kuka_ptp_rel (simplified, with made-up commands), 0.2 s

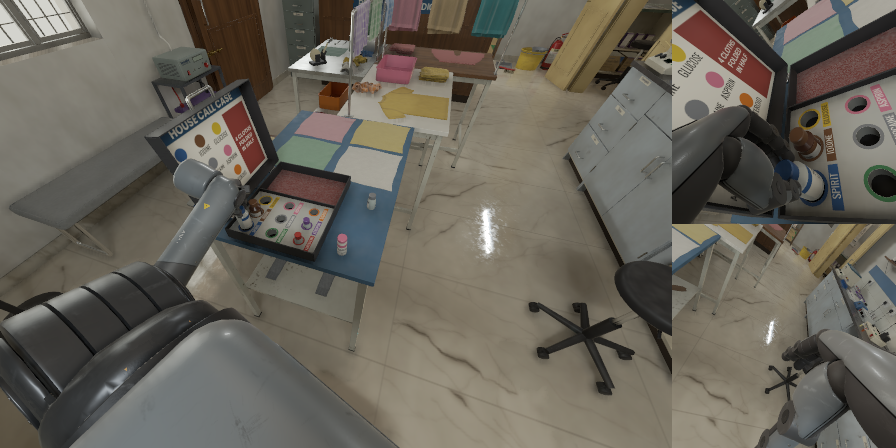R joints 69 137 -50 140 -70 56 -149, 377 -261 369, -1 -1 -100, 100 -1 -1, 96, tips 17 -13 122, 29 106 123, 6 107 125, -18 107 121. L joints -23 32 28 120 22 -76 31, 374 581 111, 0 -1 -100, -74 -68 0, 19, tips 17 -27 124, 25 -63 125, 6 -63 125, -14 -43 56. Torso joints 684. Base. Head 35 49. Camera 114 46 636, 54 38 -75, 58 -82 0

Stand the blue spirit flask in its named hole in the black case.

R: PTP_REL {A1 -0.06, A2 -0.09, A3 0.06, A4 -0.04, A5 -0.05, A6 0.03, A7 0.07}
L: PTP_REL {A1 -0.08, A2 -0.55, A3 -0.65, A4 -0.92, A5 -0.68, A6 1.27, A7 -0.13}
L: GRIP(4.9)
